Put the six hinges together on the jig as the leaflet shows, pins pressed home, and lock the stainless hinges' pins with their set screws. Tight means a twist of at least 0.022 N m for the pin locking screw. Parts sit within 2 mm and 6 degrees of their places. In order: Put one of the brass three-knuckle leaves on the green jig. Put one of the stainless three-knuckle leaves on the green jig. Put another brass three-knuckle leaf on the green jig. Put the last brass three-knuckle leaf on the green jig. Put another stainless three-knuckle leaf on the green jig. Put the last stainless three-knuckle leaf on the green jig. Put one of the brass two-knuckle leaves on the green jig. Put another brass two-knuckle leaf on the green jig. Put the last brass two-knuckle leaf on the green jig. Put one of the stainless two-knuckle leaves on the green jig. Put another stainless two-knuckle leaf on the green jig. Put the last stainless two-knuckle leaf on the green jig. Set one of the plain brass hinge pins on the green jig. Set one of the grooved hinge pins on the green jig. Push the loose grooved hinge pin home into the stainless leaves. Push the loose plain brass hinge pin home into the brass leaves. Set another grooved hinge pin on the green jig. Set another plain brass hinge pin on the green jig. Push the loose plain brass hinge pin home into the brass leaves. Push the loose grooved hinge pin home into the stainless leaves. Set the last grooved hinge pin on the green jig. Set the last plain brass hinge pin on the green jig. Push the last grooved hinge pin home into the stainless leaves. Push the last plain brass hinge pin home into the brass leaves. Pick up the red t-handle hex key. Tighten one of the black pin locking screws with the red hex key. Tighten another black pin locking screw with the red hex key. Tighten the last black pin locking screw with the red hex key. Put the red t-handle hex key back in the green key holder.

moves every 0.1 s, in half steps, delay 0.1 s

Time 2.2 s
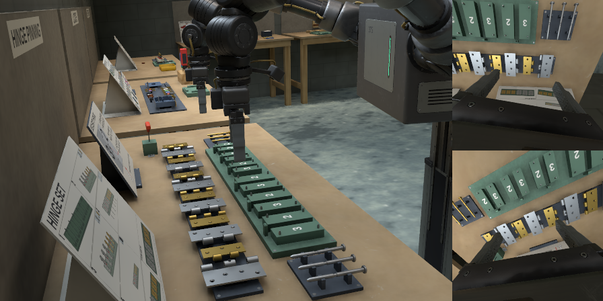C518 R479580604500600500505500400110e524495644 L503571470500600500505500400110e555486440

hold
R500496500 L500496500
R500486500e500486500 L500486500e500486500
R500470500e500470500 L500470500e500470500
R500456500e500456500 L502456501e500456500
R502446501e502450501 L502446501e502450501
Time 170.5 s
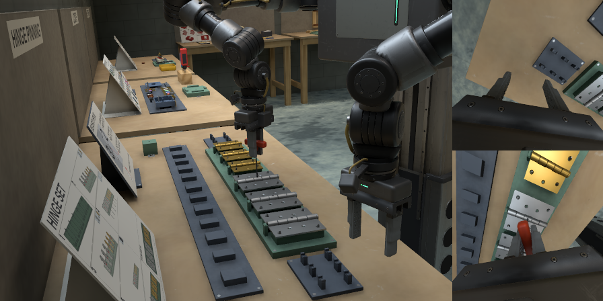C518 R515603552501600500573499568015e471501580 L558605432500600500445500584066e601499408

R498502499499616502500e498502499
R498502499500608500500
R498502499500572500500
hold
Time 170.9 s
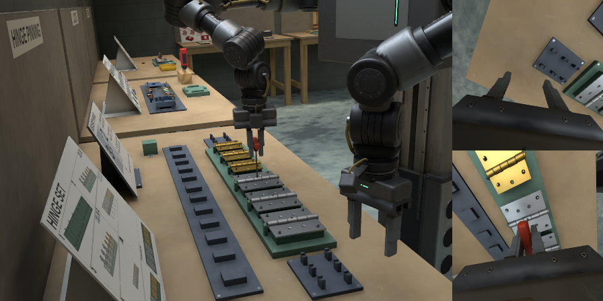C518 R515603552501600500600499500015e471501580 L559605432500600500445500584066e601499408

hold
hold
R498502499499484502500
R498500499500470500500
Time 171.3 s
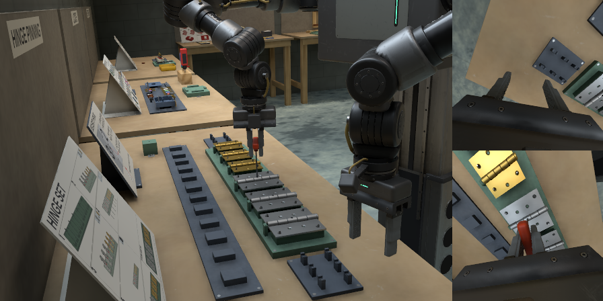C518 R515603552500600500600500495015e471501580 L558605432500600500445500584066e601499408

R498496499500474500500
R497490501498480499500
R497490501497454501500
R499494502499414502500e502490496
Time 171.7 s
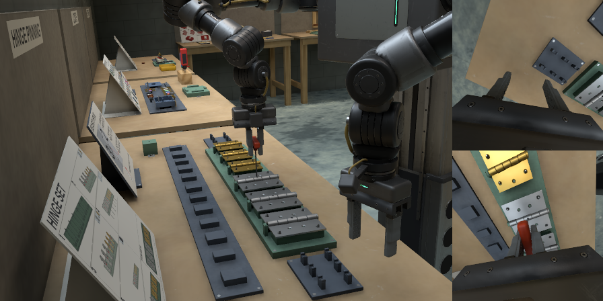C518 R515602552501600500599499513015e471501581 L558605432500600500445500584066e601499408

R502498501500390500500
R501500498500384500500
R500500500500386500500e499496497
R500500500499384502500
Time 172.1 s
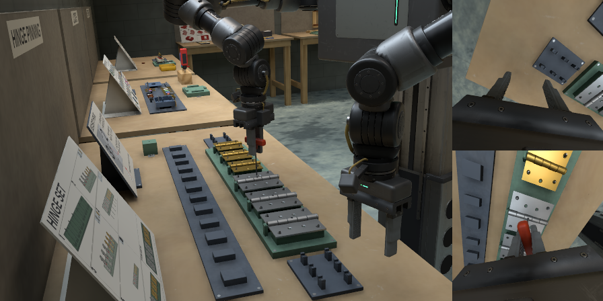C518 R515601552500600500565500576015e471500581 L558605432500600500445500584066e601499408

R500500500500384500500
R500500500500384500500
R500500500500384500500e498498499
R500500500500384500500
